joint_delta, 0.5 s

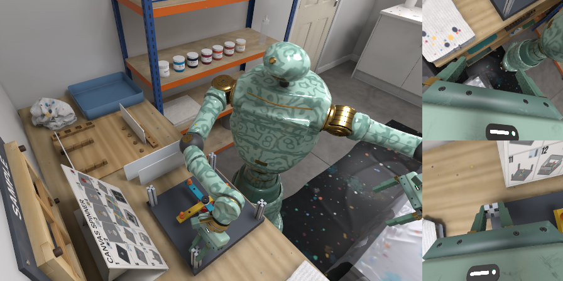R joints 85 6 -75 63 72 -110 117, 677 -83 118, 50 -28 -82, -48 -88 0, 26. L joints -25 80 61 110 163 -122 -10, 361 411 274, 14 -54 -83, -96 -27 1, 110. Torso joints 287. Base. Camera 986 63 934, -68 -26 -68, -40 92 4

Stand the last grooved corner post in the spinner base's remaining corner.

R500500500502502497502523 B500500500
